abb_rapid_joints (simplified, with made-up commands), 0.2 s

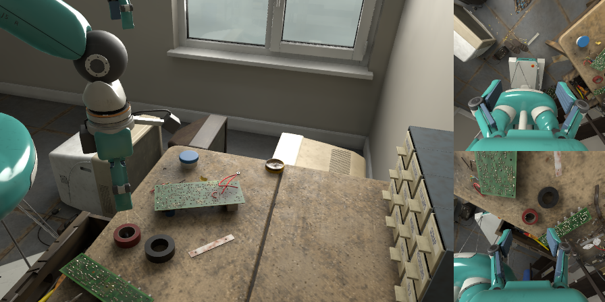R joints 32 7 112 -22 52 -9, 350 -443 114, 0 0 -100, -18 -98 0, 65. L joints -36 41 57 -16 94 37, 491 -24 289, 0 0 -100, 0 -100 0, 96. Torso joints 446. Camera 258 -957 512, 42 73 -54, 87 -49 2
T_ROB_R: MoveAbsJ [32.1,7.2,112.3,-21.7,51.8,-9.1], v10, fine, tool0;
T_ROB_R: g_MoveTo 65.0;
T_ROB_L: MoveAbsJ [-36.3,41.1,57.4,-16.0,93.5,37.0], v10, fine, tool0;
T_ROB_L: g_MoveTo 96.0;
Set_torso [446.2];

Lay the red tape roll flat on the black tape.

T_ROB_R: MoveAbsJ [34.1,10.9,115.5,-23.8,44.8,-4.2], v200, fine, tool0;
